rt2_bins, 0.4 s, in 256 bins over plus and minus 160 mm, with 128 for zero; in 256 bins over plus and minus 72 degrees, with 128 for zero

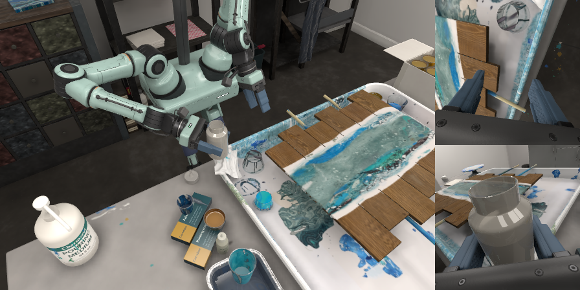R 444 -151 181, 75 63 -22, 64 -77 -1, 65. L 377 39 194, 42 12 -90, -91 5 -42, 68. Camera 999 -472 853, -60 33 -73, 52 85 -4

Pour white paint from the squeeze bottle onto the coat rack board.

0 185 177 128 126 127 117 88 125 200 136 134 115 118 71
